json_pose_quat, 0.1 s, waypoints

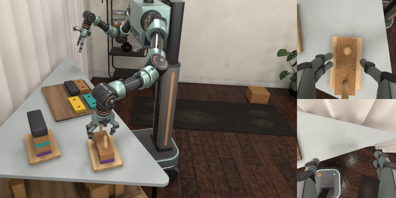R 469 -337 969, 34 0 -94, 1 -100 0, 126, tips 0 -75 146, 12 74 147, -12 74 147. L 408 652 895, 4 -30 -95, -100 -9 -1, 64, tips 0 41 145, 12 -40 147, -12 -40 146. Base. Camera 471 1516 1546, -25 -84 -48, -96 26 5
{"right": {"position": [0.469, -0.337, 0.969], "rotation": [0.001, 0.985, 0.003, 0.175], "gripper": 0.126, "thumb": [0.000, -0.075, 0.146], "index": [0.012, 0.074, 0.147], "middle": [-0.012, 0.074, 0.147]}, "left": {"position": [0.408, 0.652, 0.895], "rotation": [0.099, 0.729, -0.667, 0.117], "gripper": 0.064, "thumb": [0.000, 0.041, 0.145], "index": [0.012, -0.040, 0.147], "middle": [-0.012, -0.040, 0.146]}, "base": [0.000, 0.000, 0.000]}

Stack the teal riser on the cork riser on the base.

{"right": {"rotation": [-0.003, 0.985, 0.004, 0.171]}, "left": {"position": [0.413, 0.639, 0.941], "rotation": [0.102, 0.728, -0.668, 0.116], "gripper": 0.067, "thumb": [0.000, 0.043, 0.145], "index": [0.012, -0.041, 0.147], "middle": [-0.012, -0.041, 0.146]}, "base": [0.000, 0.001, 0.000]}
